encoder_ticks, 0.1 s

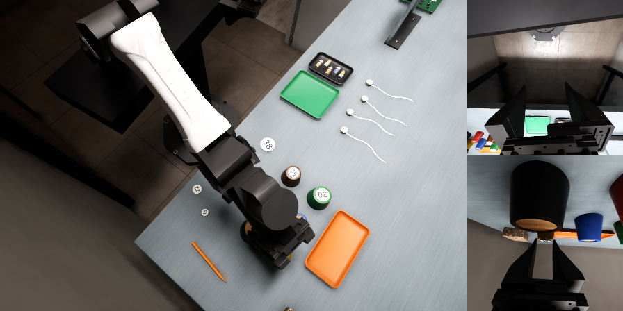R joints -17 51 74 4 90 0, 655 -481 50, 74 -23 -63, 30 95 0, 31. L joints 52 27 86 65 91 51, 265 -10 107, 3 -2 -100, 2 100 -2, 75. Camera 605 -557 611, -23 33 -92, 86 52 -3
1857,2623,2891,2098,3077,2053,31,2636,2356,3031,2782,3081,2626,75

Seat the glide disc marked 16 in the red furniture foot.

1857,2622,2890,2100,3077,2053,31,2636,2356,3031,2782,3081,2626,75
